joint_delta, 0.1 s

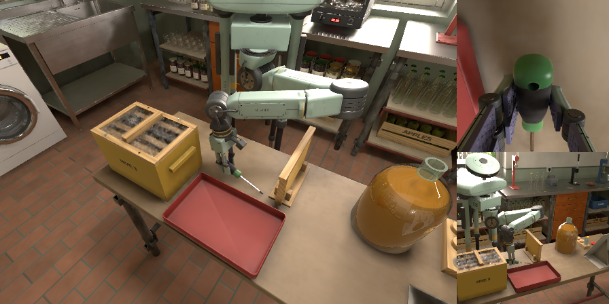R joints -51 101 86 143 83 91 -152, 516 -80 53, 6 12 -99, -87 49 0, 31. Torso joints 600. Base. Camera 1078 -5 686, -70 -9 -71, -12 99 -1

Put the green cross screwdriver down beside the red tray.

R476463527500524466525484 B500500500
